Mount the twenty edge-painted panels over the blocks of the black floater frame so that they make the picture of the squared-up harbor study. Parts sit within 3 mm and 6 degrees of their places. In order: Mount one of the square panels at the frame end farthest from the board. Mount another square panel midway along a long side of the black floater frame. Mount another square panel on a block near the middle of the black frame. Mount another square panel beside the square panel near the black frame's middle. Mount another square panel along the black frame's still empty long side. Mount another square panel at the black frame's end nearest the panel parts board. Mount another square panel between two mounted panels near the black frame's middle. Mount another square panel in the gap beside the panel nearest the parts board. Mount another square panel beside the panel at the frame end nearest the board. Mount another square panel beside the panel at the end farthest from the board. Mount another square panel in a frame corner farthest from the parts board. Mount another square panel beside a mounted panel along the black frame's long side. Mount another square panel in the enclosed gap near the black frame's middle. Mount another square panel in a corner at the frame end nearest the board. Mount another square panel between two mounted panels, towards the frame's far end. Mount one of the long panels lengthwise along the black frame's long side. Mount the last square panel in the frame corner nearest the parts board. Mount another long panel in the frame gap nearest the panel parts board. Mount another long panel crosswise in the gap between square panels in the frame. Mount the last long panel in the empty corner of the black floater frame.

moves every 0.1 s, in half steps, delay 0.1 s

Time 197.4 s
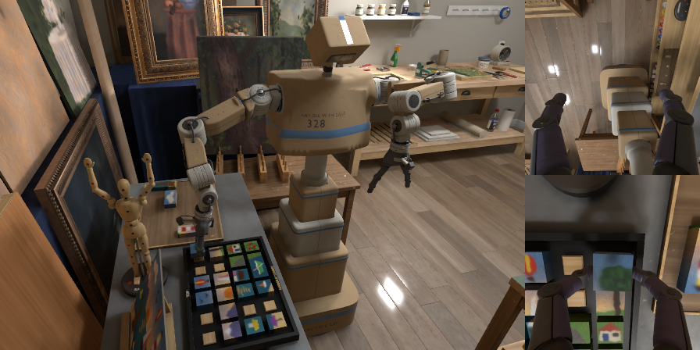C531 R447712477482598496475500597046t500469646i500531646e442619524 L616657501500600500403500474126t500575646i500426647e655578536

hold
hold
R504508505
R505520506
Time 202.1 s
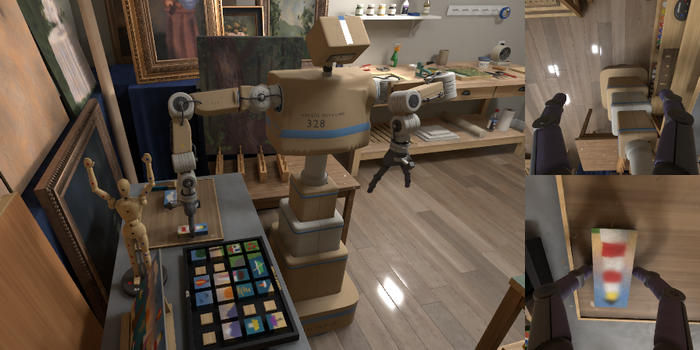C531 R434720515500600500478500598055t500464646i500535647e429603545 L616657501500600500403500474126t500575646i500426647e655578536

Rt500505500i500495500
Rt500505500i500495500
Rt500502499i500496499
Rt500505499i500491498
Rt500509498i500486497
hold
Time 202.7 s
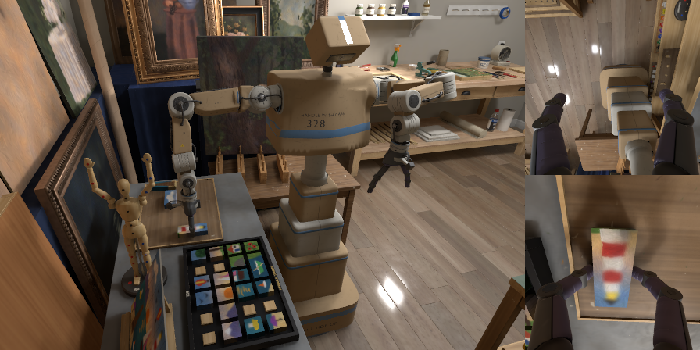C531 R434720515500600500478500598047t500468646i500531646e429603545 L616657501500600500403500474126t500575646i500426647e655578536

R503492503t500510498i500486497
R503482503
R501470502
R501462502
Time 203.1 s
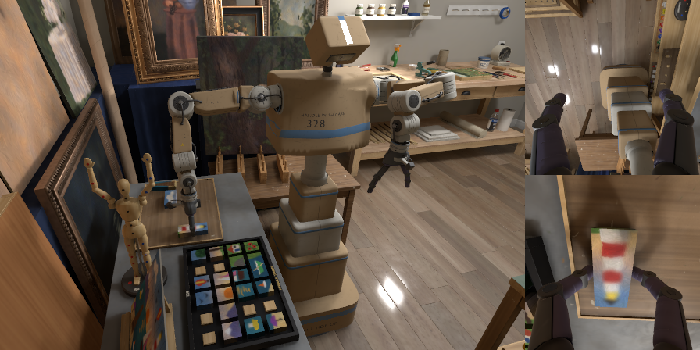C531 R434718515500600500478500598046t500469646i500531646e429600546 L616657501500600500403500474126t500575646i500426647e655578536

R504458498500506500500
R507456490500520500500
R512462479500538500500
R517474470500554500500
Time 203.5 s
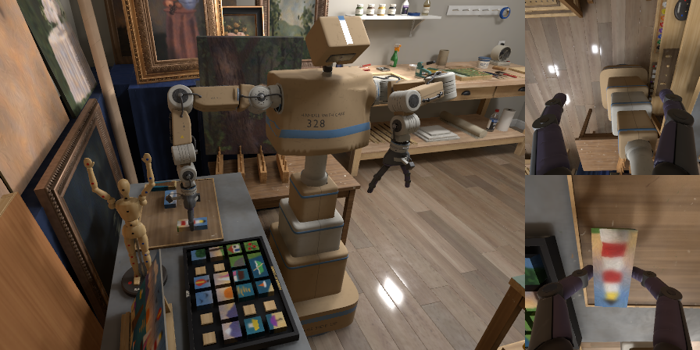C531 R435710514500600500488500599046t500469646i500531646e428596548 L616657501500600500403500474126t500575646i500426647e655578536

R521486464500566500500
R520494462502570499500
R520496462500570500500
R522496461500572500500
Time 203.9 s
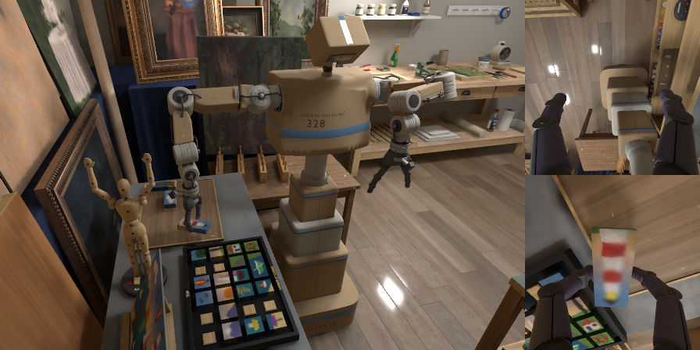C531 R439708506500600500535500594046t500469646i500531646e429601544 L616657501500600500403500474126t500575646i500426647e655578536

R522496461500572500500
R522498461500570500500
R520498462498570501500
R520496462498570501500
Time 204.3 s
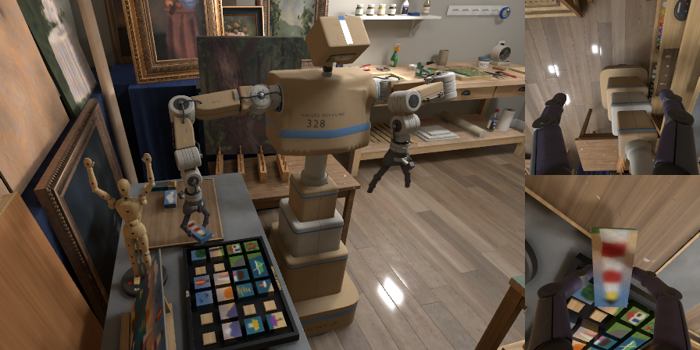C531 R443708497500600500577500563046t500469646i500531646e432607539 L616657501500600500403500474126t500575646i500426647e655578536

R520496462500570500500
R522496461500572500500e521528464
R522496461498570501500e521522464
R522496461498572501500
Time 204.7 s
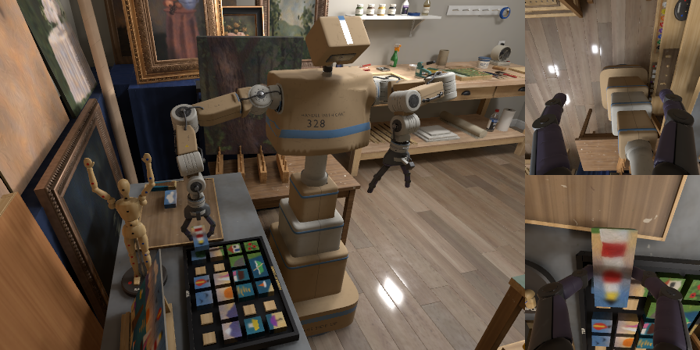C531 R448708488500600500599500517046t500469646i500531646e435612532 L616657501500600500403500474126t500575646i500426647e655577536

R522496461500572500500
R520496462500570500500
R520496462498570501500
R522496461498572501500
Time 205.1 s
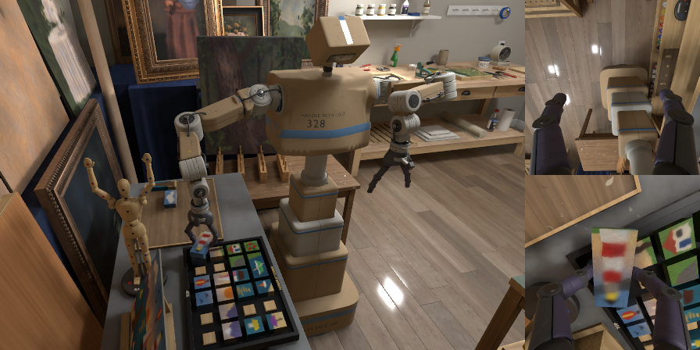C531 R452708480500600500594500466046t500469646i500531646e440617526 L616657501500600500403500474126t500575646i500426647e655578536

R522500461500572500500
R520508462500570500500
R522512461498570501500e541512459
R520512462498568501500
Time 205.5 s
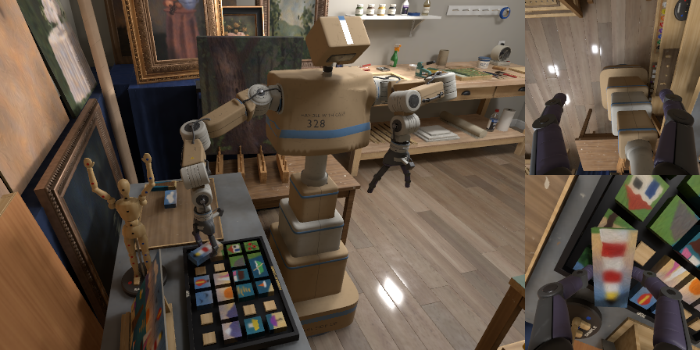C531 R456709471500600501564501423046t500469646i500531646e448621518 L616657501500600500403500474126t500575646i500426647e655577536

R517508466498562501500
R514506478498546501500
R509502487498528501500
R505498496498514501500
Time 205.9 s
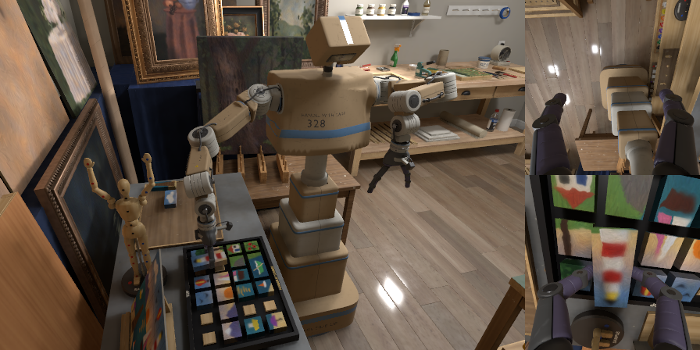C531 R459712464500600500529500404046t500469646i500531646e454623513 L616657501500600500403500474126t500575646i500426647e655577536

R501496502
hold
hold
R500508504
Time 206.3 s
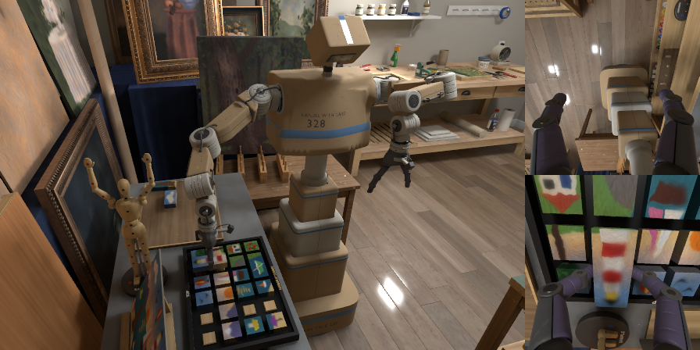C531 R459712463499600500525500403046t500469646i500531646e454623513 L616657501500600500403500474126t500575646i500426647e655577536

R498520505
R500522504
R502518504
R502512504
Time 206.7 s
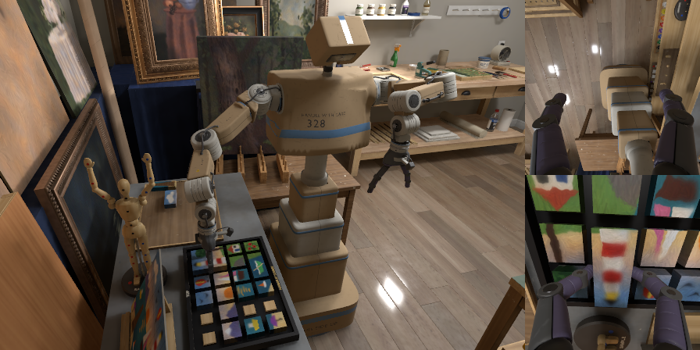C531 R459717463499600500526500403046t500469646i500531646e456625512 L616657501500600500403500474126t500575646i500426647e655577536

R502506504
hold
R502498505
hold
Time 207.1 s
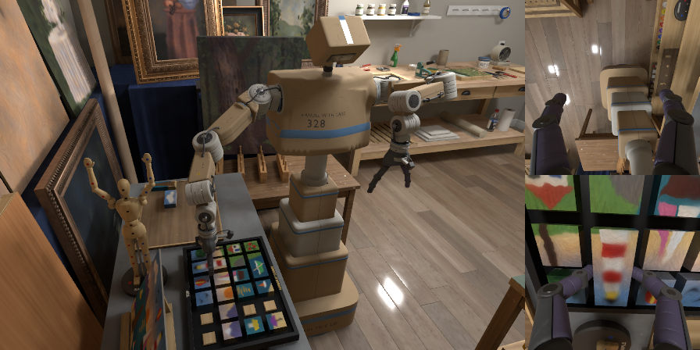C531 R459719463499600500526500403046t500469646i500531646e457626512 L616657501500600500403500474126t500575646i500426647e655577536

hold
hold
hold
R502494504
hold
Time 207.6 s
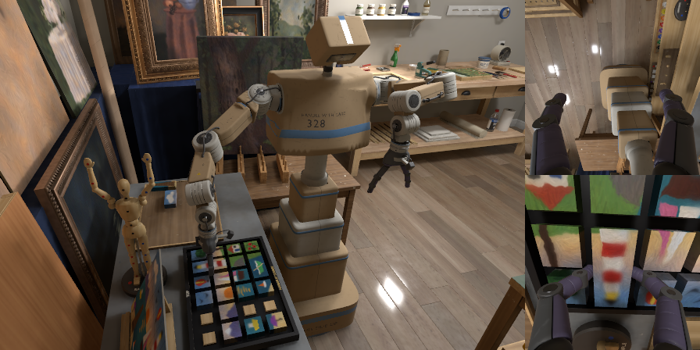C531 R459719464499600500526500403046t500469646i500531646e457626512 L616657501500600500403500474126t500575646i500426647e655577536

R502494504
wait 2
Rt500507498i500490498
Rt500502500i500496500
Rt500499500i500501500
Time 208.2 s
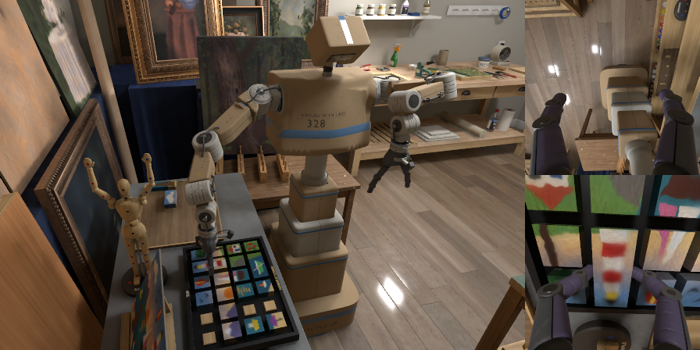C531 R459718464499600500526500403047t500468646i500531647e456626512 L616657501500600500403500474126t500575646i500426647e655577536

Rt500497500i500503500
hold
hold
hold
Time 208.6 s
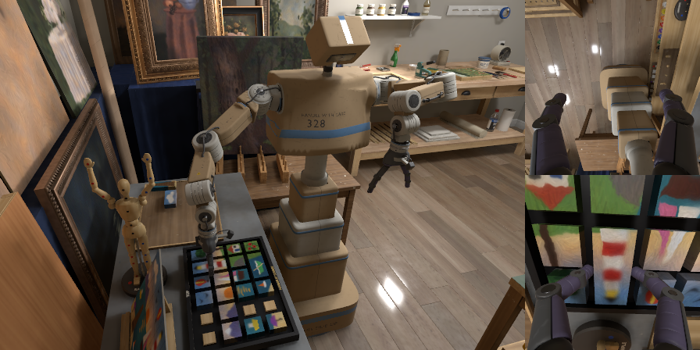C531 R459718464499600500526500403052t500465646i500534647e456626512 L616657501500600500403500474126t500575646i500426647e655577536

R502488504
R502480504
R502474504
R500470509499498498500
R489464529501484497500
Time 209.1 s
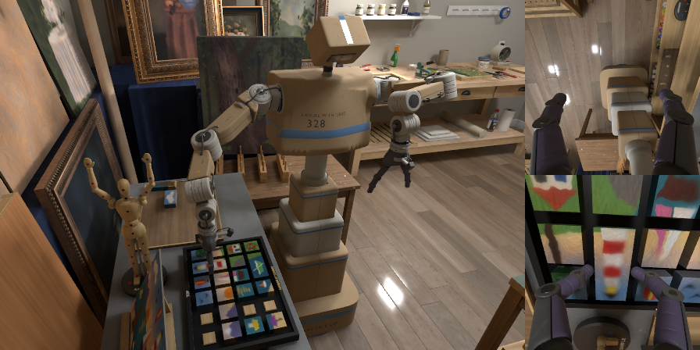C531 R459715464499600500526500403052t500465646i500534647e454624513 L616657501500600500403500474126t500575646i500426647e655577536

R474462554501468497500
R456472582501448497500
R444484604503434497500
R439492613505428496500
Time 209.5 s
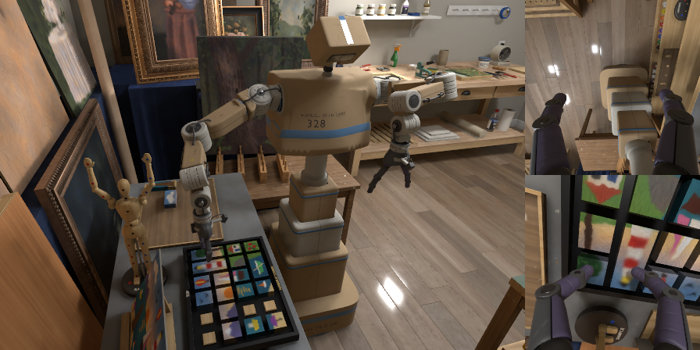C531 R452709476501600500552500415053t500465646i500534647e440617527 L616657501500600500403500474126t500575646i500426647e655577536

R438496616505426496500
R437496617505424496500
R437496618505424498500
R438496616504426498500
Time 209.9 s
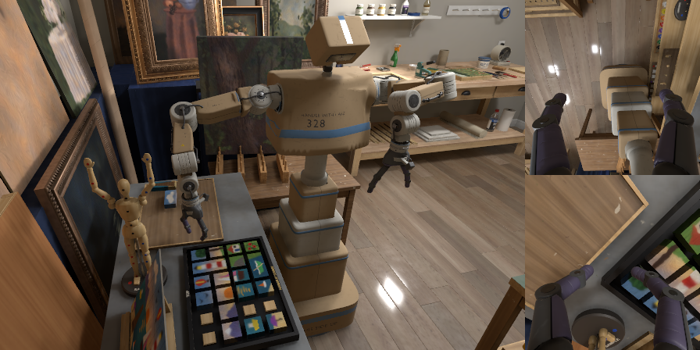C531 R438709500502600504589500454053t500465646i500534647e430604542 L616657501500600500403500474126t500575646i500426647e655578536

R438496616504426498500
R437496617506424499500e492448541
R437498617507424501500
R439498613504426500500
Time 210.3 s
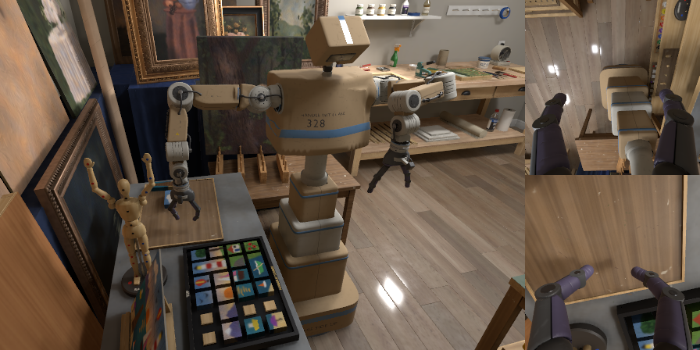C531 R424709525499600509600500508053t500465646i500534647e428591551 L616657501500600500403500474126t500575646i500426647e655578536

R438496616505424502500
R438496616503424503500
R437496617503424503500
R437496617503424503500
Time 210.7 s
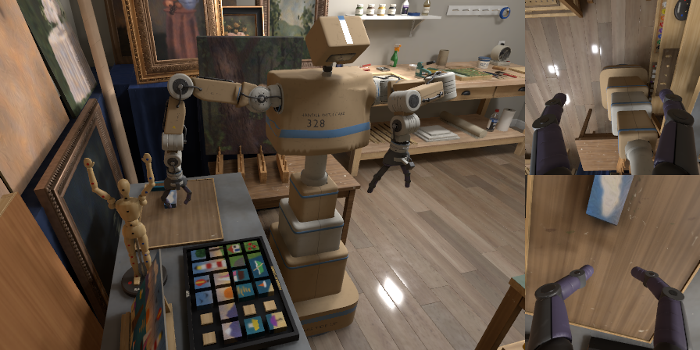C531 R411709549493599510581500559053t500465646i500534647e429585554 L616657501500600500403500474126t500575646i500426647e655578536

R437498617502424505500
R438500616501426506500
R438502616501426506500
R441504606501430506500
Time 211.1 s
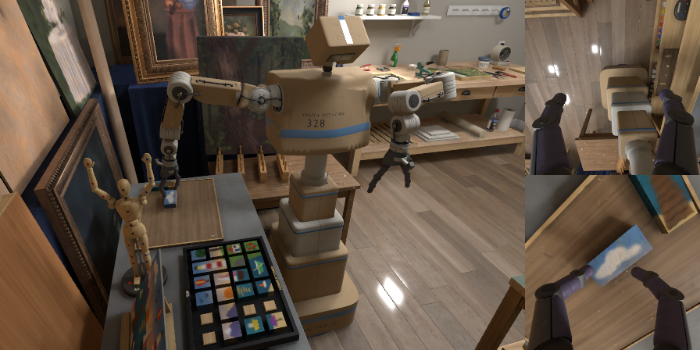C531 R396709574485599506538500593053t500465646i500534647e428592554 L616657501500600500403500474126t500575646i500426647e655578536

R445506595501434506500
R458508581499444503500
R471508572498456501500e508600571
R484504551496472502500e506548566
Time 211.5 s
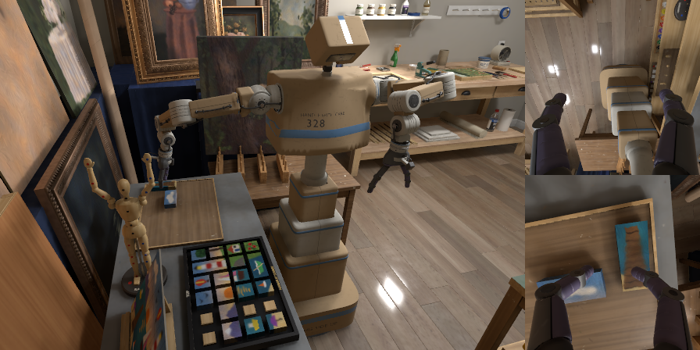C531 R385711593482598500492499600053t500465646i500534647e428618560 L616657501500600500403500474126t500575646i500426647e655578536

R494498525
R500498504
hold
hold
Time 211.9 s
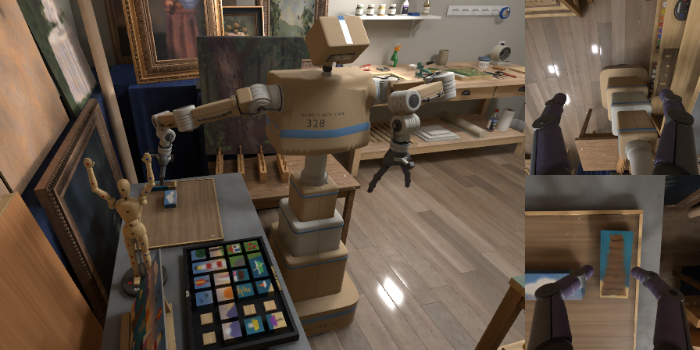C531 R383711597482598497484500599053t500465646i500534647e429620564 L616657501500600500403500474126t500575646i500426647e655578536

R502498504500500500500
R502500504t500498500i500502500
R501506508
R502514510500498500500
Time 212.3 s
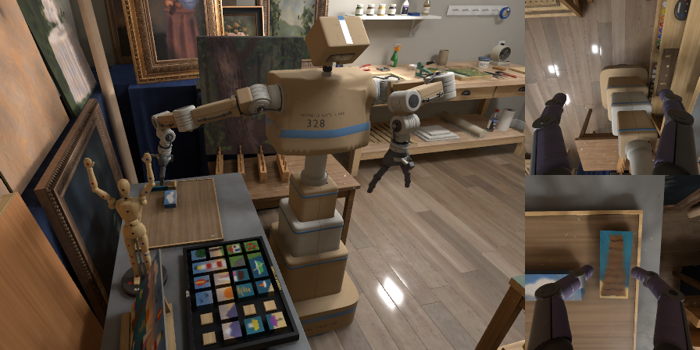C531 R383712597482598497484500599054t500464646i500535647e429621565 L616657501500600500403500474126t500575646i500426647e655578536

R501520508
R502522504
R501520502e502506510
R503518501e501504508
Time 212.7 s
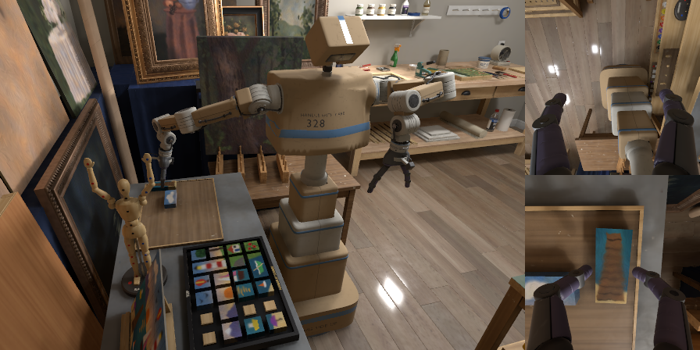C531 R383717598482598497483500599056t500463646i500536647e430624567 L616657501500600500403500474126t500575646i500426647e655578536

R501514502e503504507
R503510501
hold
R501498502
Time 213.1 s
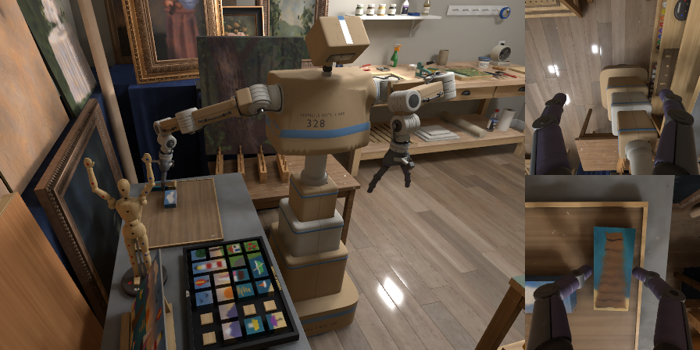C531 R383720598482598497483500599056t500463646i500536647e430624569 L616657501500600500403500474126t500575646i500426647e655578536

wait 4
R503498501
hold
hold
Rt500501500i500499500
Rt500505500i500495500
hold
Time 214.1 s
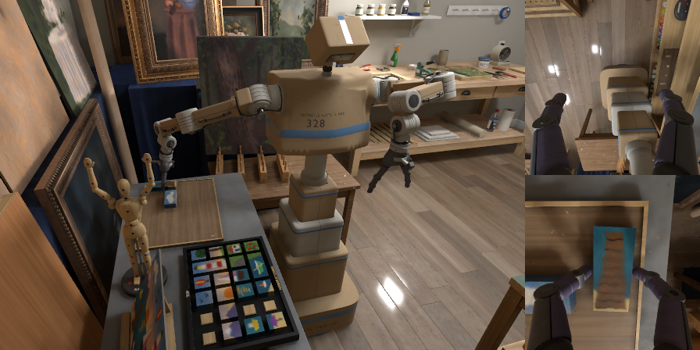C531 R383720598482598497483500599055t500464646i500536647e430624569 L616657501500600500403500474126t500575646i500426647e655578536

Rt500505500i500495500
Rt500505500i500499500
Rt500503499i500495499
Rt500505499i500490498
Rt500508498i500484496
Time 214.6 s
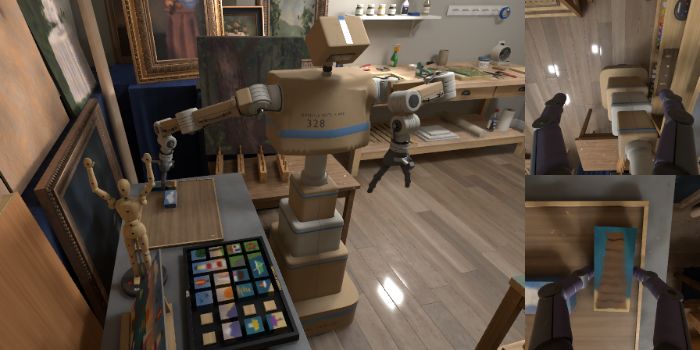C531 R383720598482598497483500599047t500469646i500532647e430624569 L616657501500600500403500474126t500575646i500426647e655578536

Ri500486497
R501490502t500510498i500486497
R501482502
R501470502
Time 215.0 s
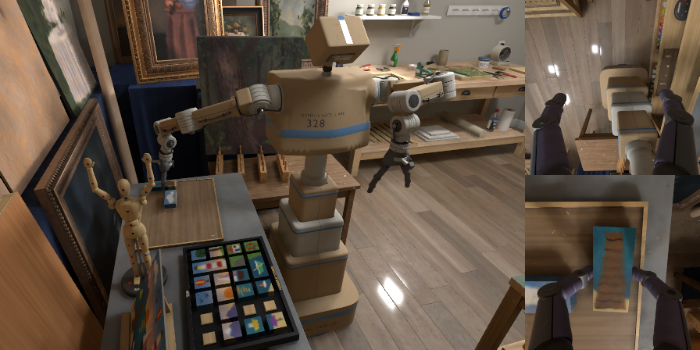C531 R383719598482598497483500599046t500469646i500531646e430624568 L616657501500600500403500474126t500575646i500426647e655578536

R503460501e490468487
R510456489e488454473
R527458468
R545464444498498501500
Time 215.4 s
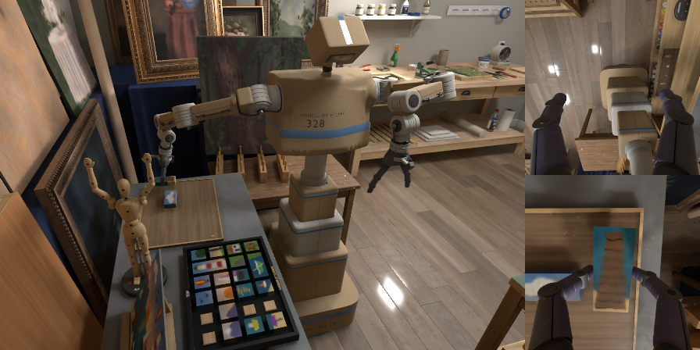C531 R386711595481598497483500599046t500469646i500531646e427614561 L616657501500600500403500474126t500575646i500426647e655578536

R560476424
R572486412
R578494405501498497500
R578496405
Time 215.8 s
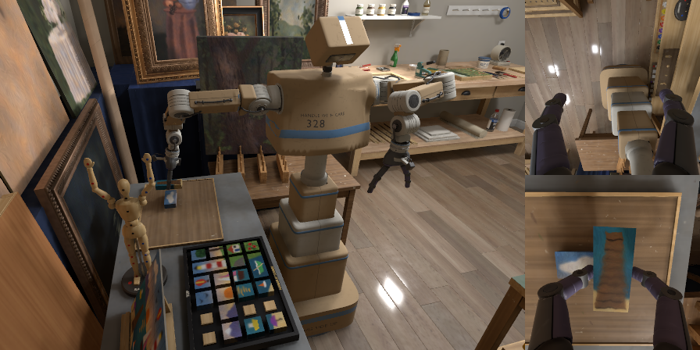C531 R400708577481598496482500598046t500469646i500531646e428597548 L616657501500600500403500474126t500575646i500426647e655578536

R579498403
R579498403500498500500
R576496406
R577496404499498498500
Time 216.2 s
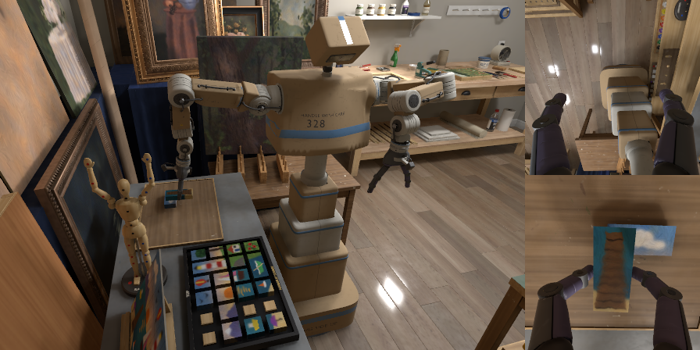C531 R416708556481598496481500598046t500469646i500531646e432585543 L616657501500600500403500474126t500575646i500426647e655578536

R575498404
R575498404
R576496406502498499500
R578498405
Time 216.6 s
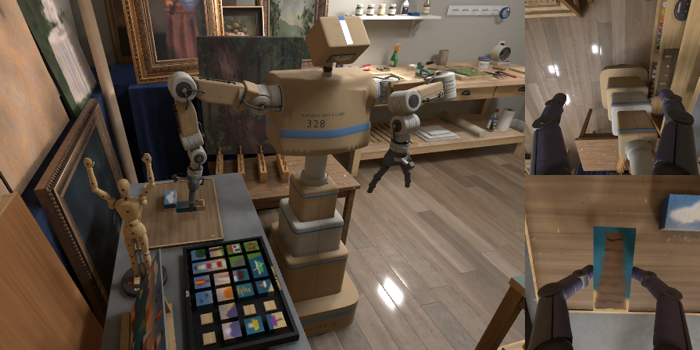C531 R433708535482598496479500598046t500469646i500531646e433583541 L616657501500600500403500474126t500575646i500426647e655578536

R577498404500498500500
R575496404500498500500
R573496405
R563496416499498503500e502648504
